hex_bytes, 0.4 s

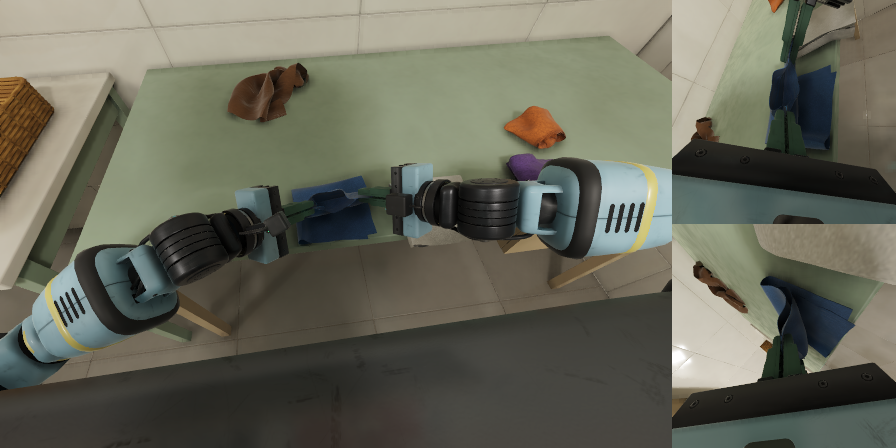R 56 406 316, -68 52 51, 9 76 -65, 2. L -54 407 287, 61 48 63, 10 75 -66, 2. Base. Head -8 58. Camera 1281, 0 85 53, 100 0 0

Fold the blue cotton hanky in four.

7EF8977F58E284B768FFF8048C27FB8AF7E289DFFF800800800800800
